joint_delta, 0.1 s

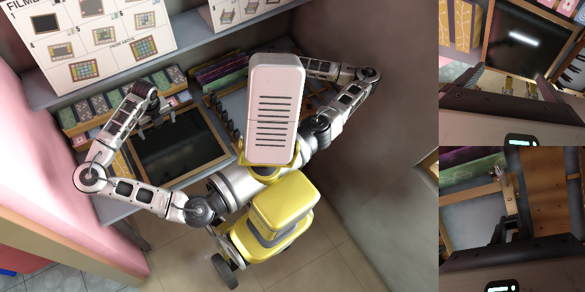R joints 68 81 -76 119 -111 70 -133, 424 -360 894, 35 -3 -94, -10 -99 -1, 21. L joints 110 44 -91 108 108 -98 64, 403 168 1054, 0 0 -100, 0 -100 0, 110. Torso joints 384. Base. Camera -214 311 2049, 39 -25 -89, -56 -83 -1

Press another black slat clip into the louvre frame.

R488492491486489484499479 L499496499494499500498500 B500500500
